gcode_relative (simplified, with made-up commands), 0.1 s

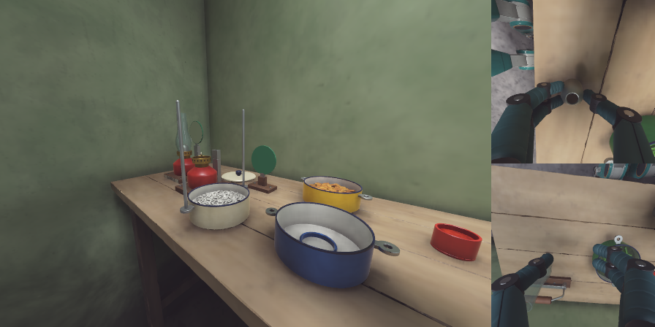R 375 -361 943, -1 0 -100, 0 100 0, 56, tips 0 -37 145, 12 36 146, -12 36 146. L 323 -113 810, 2 1 -100, 100 -7 1, 25, tips 0 21 145, 12 -20 147, -12 -20 146. Base. Camera 175 50 965, 83 52 -20, 54 -84 0

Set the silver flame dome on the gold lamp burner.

T1 G91 G1 X0.0 Y0.0 Z0.0 A0.0 B0.0 C0.0 S56.2
T2 G91 G1 X0.0 Y0.0 Z7.0 A0.0 B0.0 C-0.2 S9.7
